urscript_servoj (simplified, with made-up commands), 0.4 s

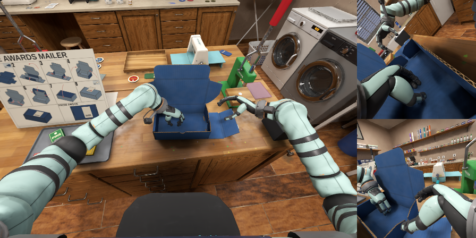R joints 14 42 -4 110 103 -65 41, 455 -184 112, -10 83 -55, 98 18 8, 61, tips 12 3 104, 17 76 105, 3 76 106. L joints 48 27 -43 90 94 -83 -10, 459 12 15, 0 -1 -100, -9 100 -1, 19, tips 13 -24 104, 18 -56 105, 4 -57 105. Torso joints 291. Base. Head -1 49. Camera 107 -2 531, 59 -1 -81, -1 -100 0
right: servoj([0.2498, 0.7288, -0.0777, 1.9155, 1.7961, -1.1322, 0.7214])
right: rq_move(63)
right: set_thumb([0.012, 0.003, 0.104])
right: set_index([0.017, 0.076, 0.105])
right: set_middle([0.003, 0.076, 0.106])
left: servoj([0.8406, 0.4709, -0.7427, 1.5679, 1.6404, -1.4551, -0.1719])
left: rq_move(194)
left: set_thumb([0.013, -0.024, 0.104])
left: set_index([0.018, -0.056, 0.105])
left: set_middle([0.004, -0.057, 0.105])
set_torso([0.291])
set_base([0.000, 0.000, 0.0000])
set_head([-0.0090, 0.8592])

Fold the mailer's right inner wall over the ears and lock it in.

right: servoj([0.2803, 0.7994, -0.0853, 1.9122, 1.8145, -1.1880, 0.7277])
right: rq_move(62)
left: servoj([0.8318, 0.4670, -0.7479, 1.5546, 1.6267, -1.4505, -0.1871])
left: rq_move(179)
left: set_thumb([0.012, -0.021, 0.104])
left: set_index([0.018, -0.058, 0.105])
left: set_middle([0.004, -0.058, 0.105])
set_head([-0.0112, 0.8577])
